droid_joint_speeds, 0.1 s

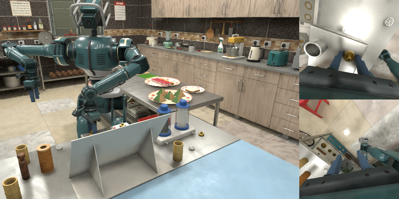R joints 113 81 -122 136 -95 81 137, 302 -301 201, 0 0 -100, -99 -15 0, 47. L joints 88 24 -111 80 -88 68 -168, 512 111 108, 0 -1 -100, -70 -71 0, 41. Torso joints 449. Base. Camera 1472 484 648, -94 -8 -34, -9 100 0

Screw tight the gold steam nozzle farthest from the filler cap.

[0.00, 0.00, 0.00, 0.00, 0.00, 0.00, 0.00, 0.57, -0.01, 0.00, 0.01, 0.01, -0.04, 0.01, 2.21, 0.62, 0.000, 0.000, 0.000, 0.00]
